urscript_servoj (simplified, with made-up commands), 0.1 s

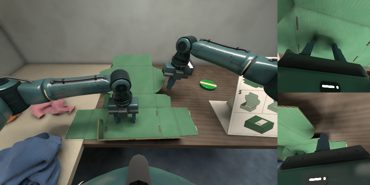R joints 88 30 -87 72 94 -86 40, 562 -151 75, 0 14 -99, 3 -99 -14, 0. L joints 79 26 -88 105 79 -90 81, 409 57 15, 1 0 -100, 3 -100 0, 59. Torso joints 308. Base. Head 0 42. Camera 111 0 443, 74 0 -67, 0 -100 0
right: servoj([1.5316, 0.5273, -1.5158, 1.2642, 1.6354, -1.4966, 0.7056])
right: rq_move(255)
left: servoj([1.3708, 0.4568, -1.5343, 1.8359, 1.3800, -1.5650, 1.4097])
left: rq_move(117)
set_torso([0.308])
set_base([0.000, 0.000, 0.0000])
set_head([-0.0001, 0.7326])

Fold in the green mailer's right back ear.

right: servoj([1.5242, 0.5203, -1.5174, 1.2513, 1.6324, -1.4916, 0.6986])
left: servoj([1.3511, 0.4612, -1.5475, 1.8275, 1.3629, -1.5415, 1.3999])
left: rq_move(118)
set_torso([0.307])
set_base([0.000, 0.000, -0.0005])
set_head([0.0022, 0.7313])
